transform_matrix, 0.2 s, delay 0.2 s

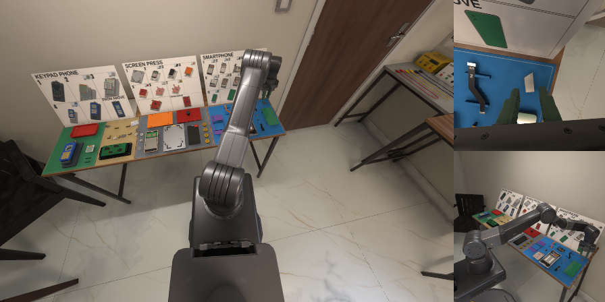R 735 -316 828, 0 0 -100, 40 -92 0, 28. Base. Camera -98 -6 1514, 52 -3 -85, -6 -100 0
matrix: 0.917 0.398 -0.004 0.735 0.398 -0.917 0.002 -0.316 -0.003 -0.004 -1.000 0.828; gripper: 0.028
base: 0.000 0.000 0.000

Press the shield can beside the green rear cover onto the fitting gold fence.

matrix: 0.918 0.398 -0.002 0.735 0.398 -0.918 0.001 -0.315 -0.001 -0.002 -1.000 0.795
